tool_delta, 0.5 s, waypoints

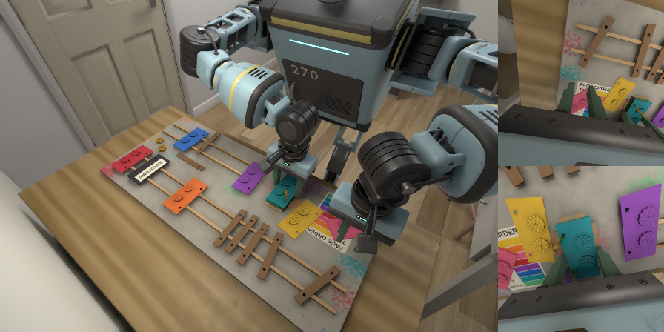R 93 524 433, -1 100 1, -80 -1 60, 54. L 190 460 242, 0 100 -1, -79 0 61, 24. Base. Camera 561, -1 72 70, 100 2 0

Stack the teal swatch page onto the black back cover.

R500500503500500500515 L500500500 B500500500
